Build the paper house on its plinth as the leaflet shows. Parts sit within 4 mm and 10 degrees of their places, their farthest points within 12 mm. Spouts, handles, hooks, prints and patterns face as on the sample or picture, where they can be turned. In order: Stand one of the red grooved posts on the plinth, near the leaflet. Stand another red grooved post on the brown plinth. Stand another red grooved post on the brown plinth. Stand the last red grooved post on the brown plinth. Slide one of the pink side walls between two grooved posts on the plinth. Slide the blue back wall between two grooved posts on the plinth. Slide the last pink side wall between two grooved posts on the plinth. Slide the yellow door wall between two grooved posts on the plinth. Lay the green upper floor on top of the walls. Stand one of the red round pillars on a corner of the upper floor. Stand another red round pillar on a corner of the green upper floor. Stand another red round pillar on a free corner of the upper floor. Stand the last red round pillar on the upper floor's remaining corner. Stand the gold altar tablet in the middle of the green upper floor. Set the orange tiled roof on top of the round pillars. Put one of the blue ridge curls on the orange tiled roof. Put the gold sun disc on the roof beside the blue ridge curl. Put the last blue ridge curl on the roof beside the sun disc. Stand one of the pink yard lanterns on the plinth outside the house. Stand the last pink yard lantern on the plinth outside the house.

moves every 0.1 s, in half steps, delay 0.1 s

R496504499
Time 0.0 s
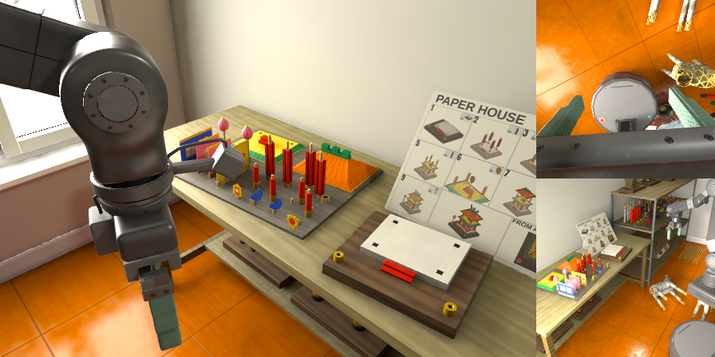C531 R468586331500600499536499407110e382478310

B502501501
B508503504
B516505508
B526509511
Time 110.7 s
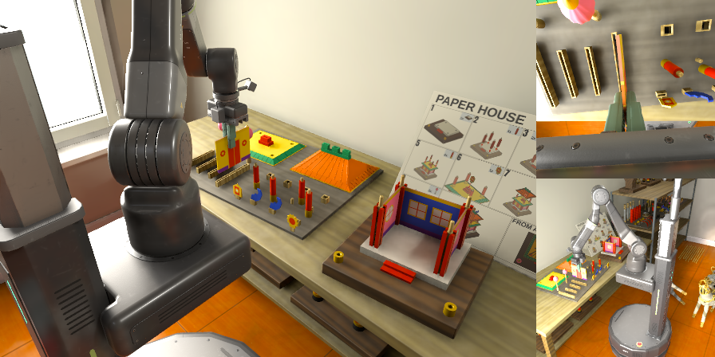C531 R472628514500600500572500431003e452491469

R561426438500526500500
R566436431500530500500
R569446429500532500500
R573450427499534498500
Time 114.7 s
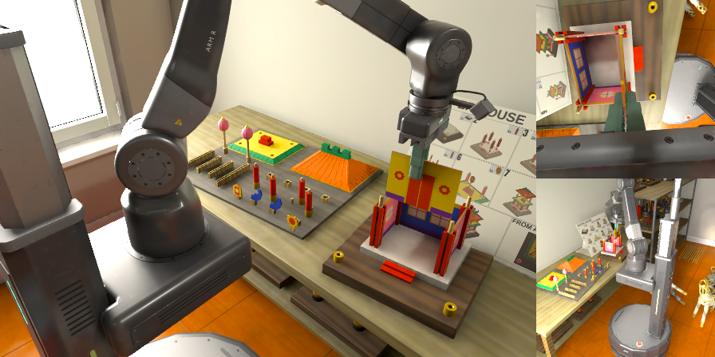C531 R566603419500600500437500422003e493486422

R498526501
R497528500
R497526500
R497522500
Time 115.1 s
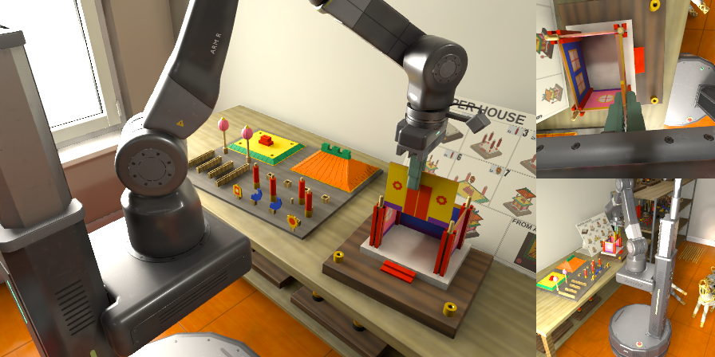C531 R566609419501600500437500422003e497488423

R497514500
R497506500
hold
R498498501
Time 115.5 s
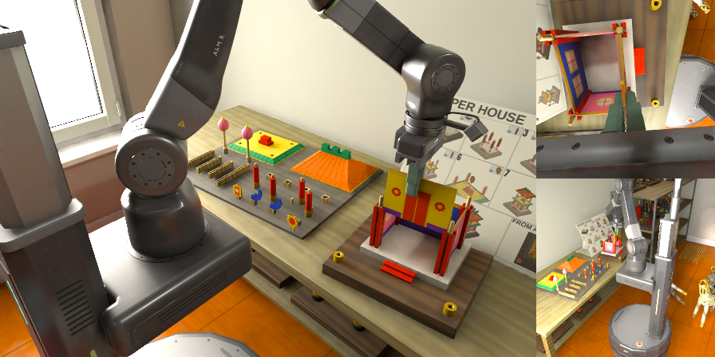C531 R566611419501600500437500422003e499489423

hold
R498504501
R497514500
R497526500
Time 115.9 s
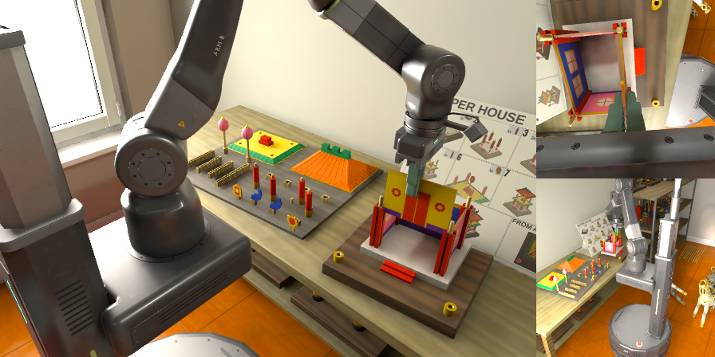C531 R566613419501600500437500422003e500490424

R498534501
R498540501
R497542500
R497544500
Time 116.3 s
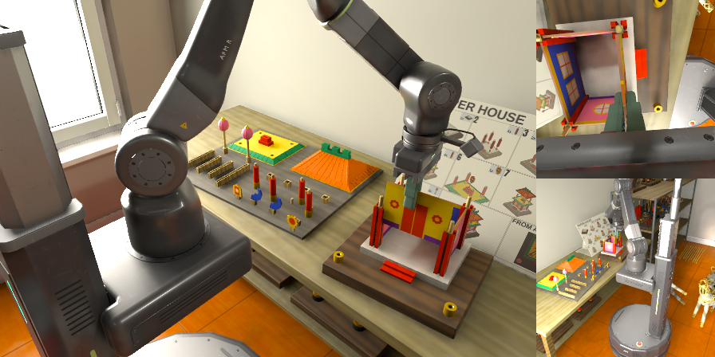C531 R566621419500600500437500422003e505493425

R497544500
R498542501
R498540501
R497538500
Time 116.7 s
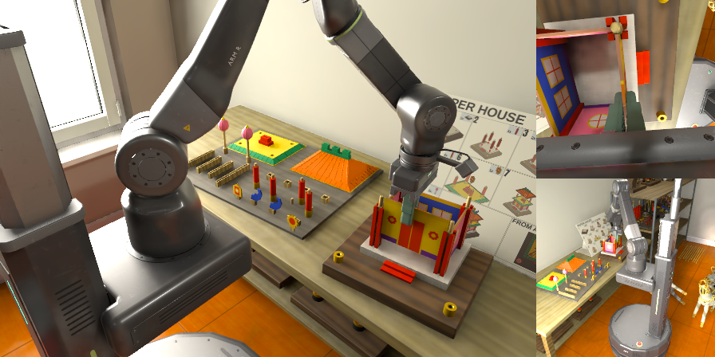C531 R566630419500600500437500422003e510497426

R497530500
R497520500
hold
hold
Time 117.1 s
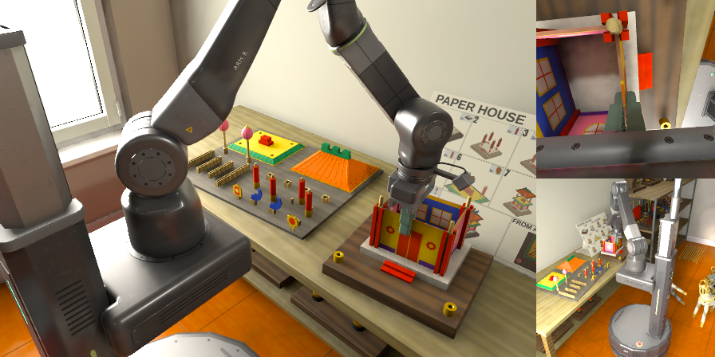C531 R566635419501600500437500422003e515500426

hold
R498498501
hold
hold
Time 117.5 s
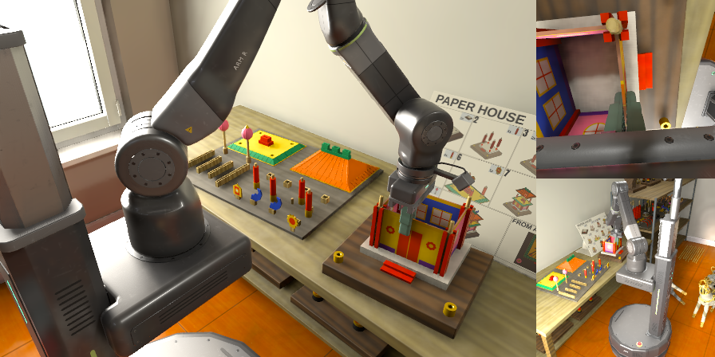C531 R567635420501600500437500422003e514500426

R497498500
R497498500500500500515
hold
hold
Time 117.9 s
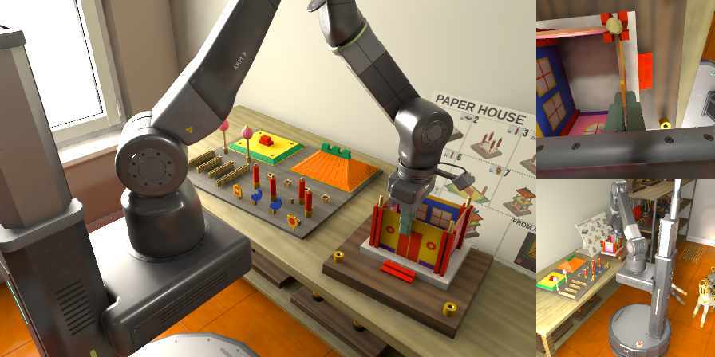C531 R567635419500600500437500422003e515500427

hold
hold
hold
hold
R497488500
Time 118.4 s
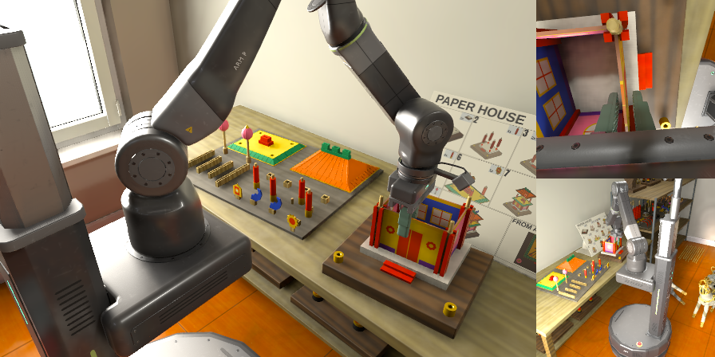C531 R567635419500600500437500422018e515500427

R497472500500500500524
R497442500
R495420504
R490418517
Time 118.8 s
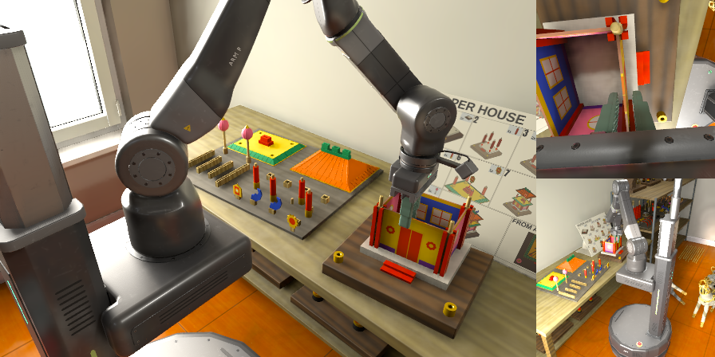C531 R566624420500600500437500422030e507494425

R482430536
R469450562
R458468585
R452484597
